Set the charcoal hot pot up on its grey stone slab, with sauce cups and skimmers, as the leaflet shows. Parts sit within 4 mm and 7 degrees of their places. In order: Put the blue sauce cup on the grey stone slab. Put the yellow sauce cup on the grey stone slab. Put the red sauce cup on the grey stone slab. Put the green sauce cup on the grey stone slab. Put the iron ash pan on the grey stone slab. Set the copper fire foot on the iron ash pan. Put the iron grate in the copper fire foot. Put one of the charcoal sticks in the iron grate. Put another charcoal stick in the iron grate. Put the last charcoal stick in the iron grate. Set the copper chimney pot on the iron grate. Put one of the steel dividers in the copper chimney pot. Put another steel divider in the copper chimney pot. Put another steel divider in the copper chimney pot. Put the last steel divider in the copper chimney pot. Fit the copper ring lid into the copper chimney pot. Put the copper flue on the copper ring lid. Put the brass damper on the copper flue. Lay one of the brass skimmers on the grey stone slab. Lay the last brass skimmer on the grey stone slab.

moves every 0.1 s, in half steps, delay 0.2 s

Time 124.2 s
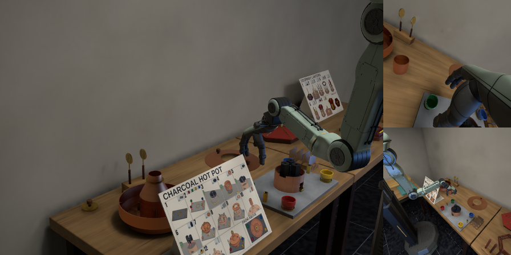C520 R557672642505600494447508584086t519505649i531610650m508609650r487549579e618628550

R391482449494480498500t500498500i500501500m500501500r500499500
R391480449494482498500t500502500i500499500m500499500r500500499
R388482450494482498500t500497500i500499500m500502500r500500501
R388482450494480498500m500501500
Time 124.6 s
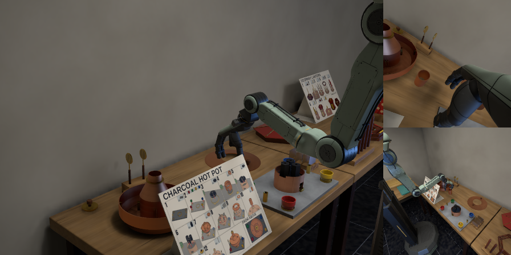C520 R533668631509599491436512576087t519504649i531611650m508609650r487548579e609626555

R390480448495480497500
R390480448495480497500
R391480449495482497500
R391480449495482497500
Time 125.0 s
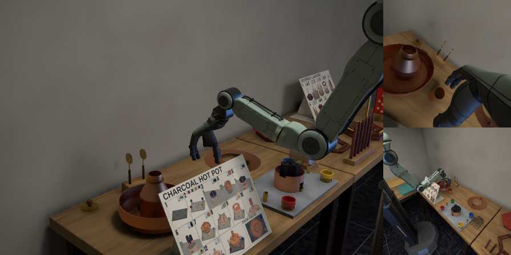C520 R508664620514598489426518564088t519502649i531610650m508609650r487549580e594621560

R391482449495480497500
R393482450497482498500
R399484452497484498500
R413492457497484498500
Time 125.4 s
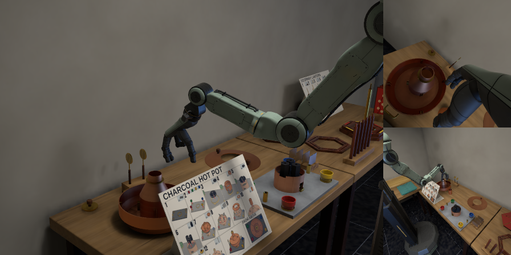C520 R484661609520597488418523553088t519502649i531610650m508609650r487549580e575611563

R427502468498486499500
R449516478498490499500
R470526486499494502500
R488520496
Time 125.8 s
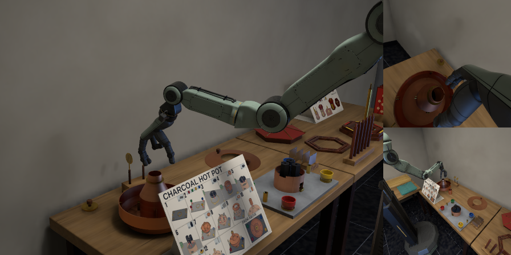C520 R468661601524596489414527543088t519502649i531610650m508610650r487549580e561600564

R499508502
hold
R502500501500500500500
hold
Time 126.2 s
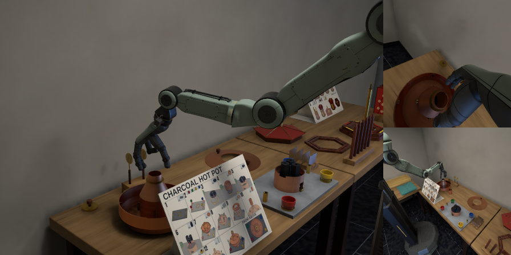C520 R467664600523597489413526543088t519502649i531610650m508610650r487549580e561599564

hold
R500522503t500498500m500499500
R500544503t500502500i500497500m500495500
R502550501i500496500
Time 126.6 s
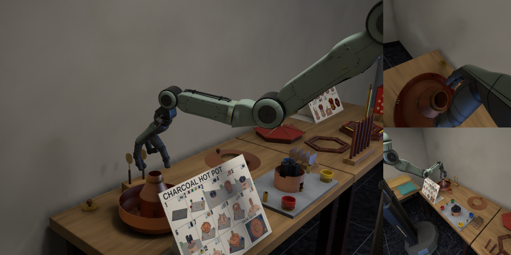C520 R466665600523597489413526542088t519502649i531610650m508609650r487549580e560599564

R499544502t500502500m500495500
R500534500t500502500i500496500m500495500
R500522500i500496500m500495500
R500510500i500496500m500495500
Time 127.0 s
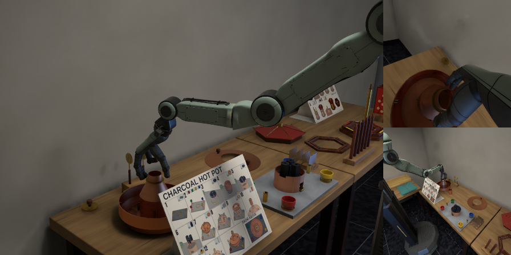C520 R467676601524596489413526542080t519504649i531605650m508602650r487549580e559597565

Rt500502500i500496500m500495500
Ri500496500m500495500
Ri500496500m500495500
Rt500502500i500496500m500495500
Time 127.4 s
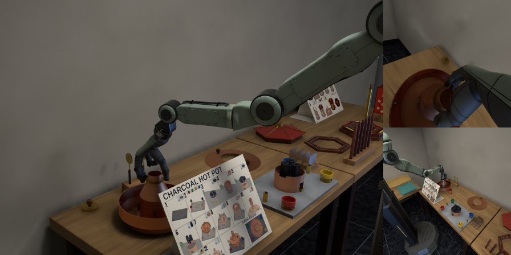C520 R466676601523597489413526542073t519506649i531600650m508597650r487549580e559597565

Ri500495500m500499500
R503500500t500502500i500495500
Rt500503500i500495500
Ri500499500
Rt500503500
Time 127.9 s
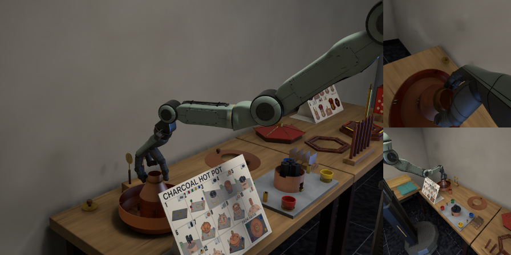C520 R466676601523597489413526542068t519508649i531595650m508595650r487549580e559598565

Rt500503500
Rt500503500
Rt500504500
hold
Rt500504500
Rt500504500
Rt500504500
Rt500505500
Rt500505500
